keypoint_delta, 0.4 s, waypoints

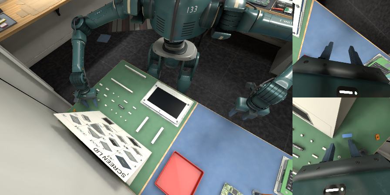R -372 751 356, 1 96 -28, -99 -3 -15, 42. L 411 630 231, 0 100 0, 96 0 -29, 50. Base. Camera 802, -4 88 47, 100 4 0

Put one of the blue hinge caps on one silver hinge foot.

R480512475499496489498500504 L500500500 B500500500
